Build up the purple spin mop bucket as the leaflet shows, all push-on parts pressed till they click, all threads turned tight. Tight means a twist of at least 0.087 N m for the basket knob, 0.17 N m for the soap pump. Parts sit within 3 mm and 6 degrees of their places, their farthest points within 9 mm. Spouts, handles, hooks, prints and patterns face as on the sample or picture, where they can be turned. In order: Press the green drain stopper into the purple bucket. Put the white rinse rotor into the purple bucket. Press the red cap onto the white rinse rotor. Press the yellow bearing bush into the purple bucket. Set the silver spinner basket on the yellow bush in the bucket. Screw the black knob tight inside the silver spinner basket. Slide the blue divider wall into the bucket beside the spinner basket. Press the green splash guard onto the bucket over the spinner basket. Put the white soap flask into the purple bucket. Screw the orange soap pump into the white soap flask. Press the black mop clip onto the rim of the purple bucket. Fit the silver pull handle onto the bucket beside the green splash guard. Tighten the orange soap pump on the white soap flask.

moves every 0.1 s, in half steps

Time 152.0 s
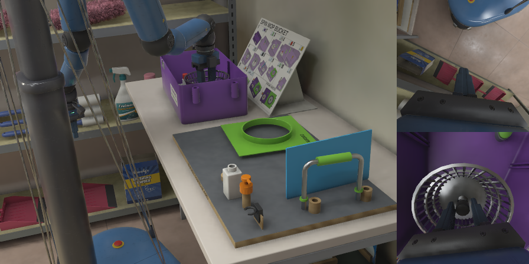C525 R503653661500600500574500567038e468588589 L362711690500600500418500443000e395595644

R500500500500398500500
R500500500500398500500
R500500500500398500500
R501500498500396500500
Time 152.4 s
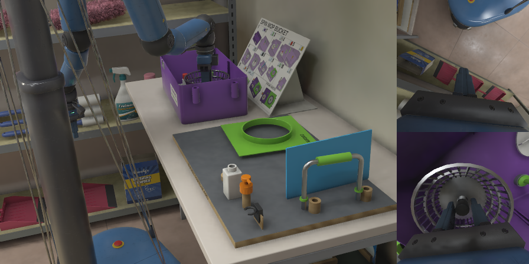C525 R503653661500600500505500600038e468588589 L362711690500600500418500443000e395595644

R501500498500398500500
R500500500500398500500
R500498500500398500500
R500498500499398502500
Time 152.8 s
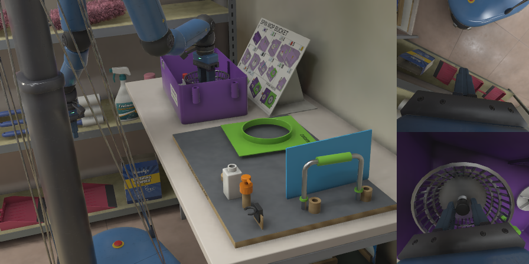C525 R503653661500600500433500574038e468588589 L362711690500600500418500443000e395595644

R500500500499398502500
R500500500500398500500
R500500500500396500500
R500500500500396500500
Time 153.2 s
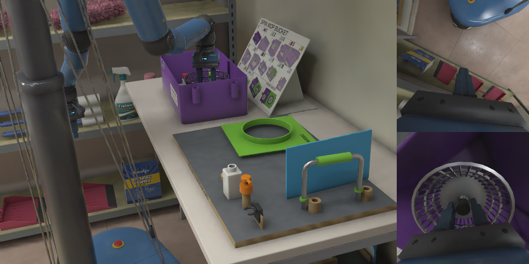C525 R503653661500600500400500505038e468588589 L362711690500600500418500443000e395595644

R500498500500398500500
R498500499500398500500
R498500499500398500500
R500500500500398500496
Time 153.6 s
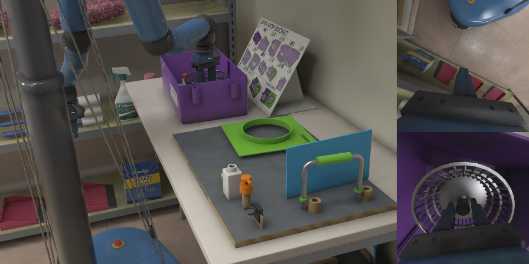C525 R503653661500600500426500433038e468588589 L362711690500600500418500443000e395595644

R500498500500398500500
R500498500502404501500
R500500500500440500500
R501500498500480500500
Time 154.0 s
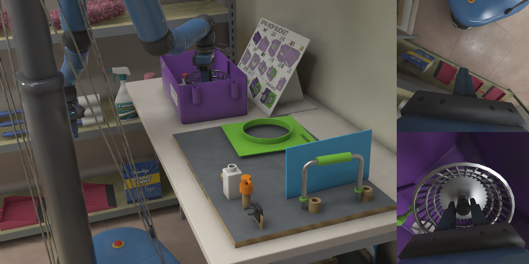C525 R503653661500600500481500402034e468588589 L362711690500600500418500443000e395595644

R500500500
R500500500500500500492
hold
hold
hold
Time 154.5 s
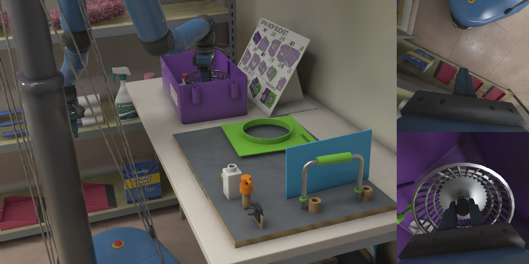C525 R503653660500600500483500402029e468588589 L362711690500600500418500443000e395595644

R500498500500542500496
R500500500500584500500
R500500500500598500500
R500500500500598500500
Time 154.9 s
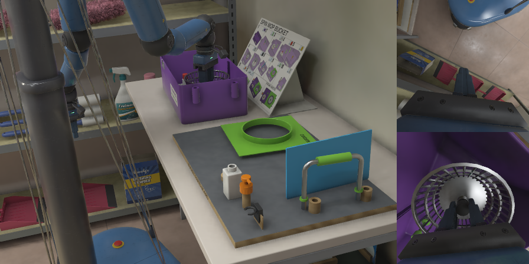C525 R503653660500600500437500422029e468588589 L362711690500600500418500443000e395595644

R500500500500598500500
R499500502500598500500
R499500502500598500500
R499500502500598500500
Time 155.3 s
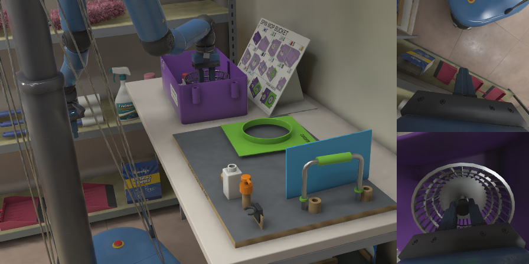C525 R503653660500600500401500486029e468588589 L362711690500600500418500443000e395595644

R500500500500598500500
R502500501500598500500
R502500501500598500500
R502500501500598500500
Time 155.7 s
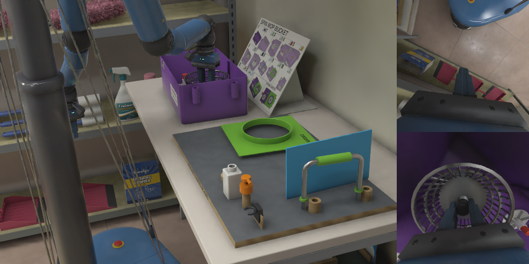C525 R503653660500600500418500557029e468588589 L362711690500600500418500443000e395595644

R502500501500598500500
R502500501500598500500
R502500501500598500500
R502500501500592500500
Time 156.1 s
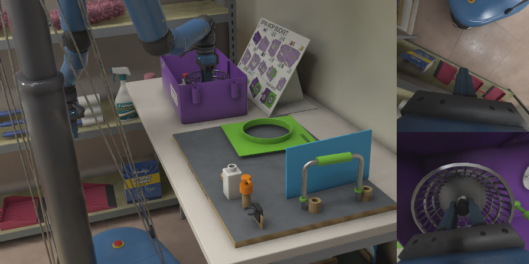C525 R503653660500600500479500598029e468588589 L362711690500600500418500443000e395595644

R502500501500556500500
R499500502500520500500
hold
hold
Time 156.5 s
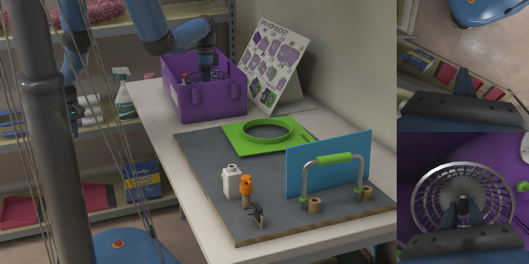C525 R503653660500600500504500600029e468588589 L362711690500600500418500443000e395595644

R499500502500500500513
hold
hold
hold
hold
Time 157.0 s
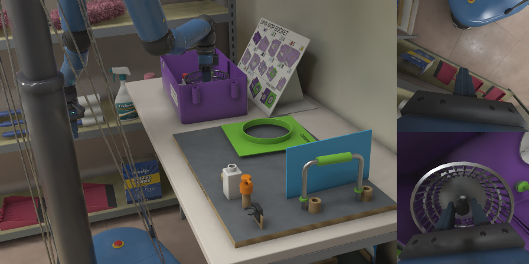C525 R503653661500600500505500600042e468588589 L362711690500600500418500443000e395595644

R498500499
hold
hold
hold
hold
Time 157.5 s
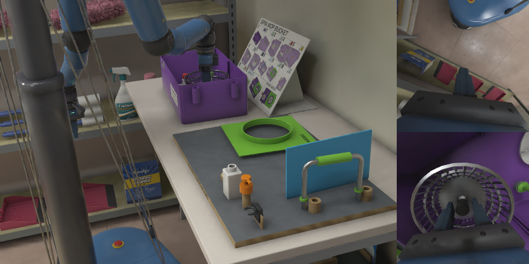C525 R503653661500600500504500600042e468588589 L362711690500600500418500443000e395595644

hold
hold
R501498498
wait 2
R500500500
R500498500
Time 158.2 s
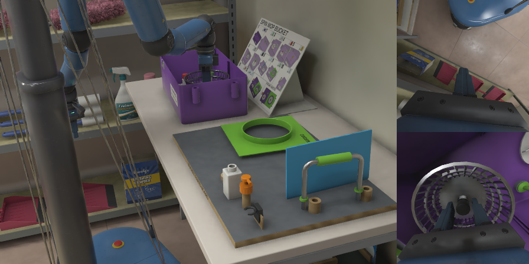C525 R503653660500600500504500600042e468588589 L362711690500600500418500443000e395595644

R500488500
R500478500
R500468500
R501458498500500500490
